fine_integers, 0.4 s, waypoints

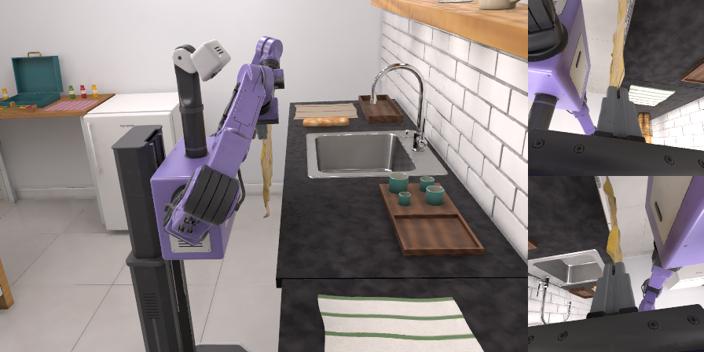R 240 -31 310, 0 64 -77, -100 -1 -1, 2. L 243 242 310, -1 -64 -77, 100 -4 2, 2. Base. Camera 341 -1221 680, -8 92 -38, 100 6 -5
23983,-3144,30969,-18352,18069,6530,170,24327,24198,31023,18599,17767,-6466,172,0,0,0

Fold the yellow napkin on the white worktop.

24043,-3184,31186,-18128,18230,6678,41,24299,24282,31252,18261,18037,-6684,0,2,0,4
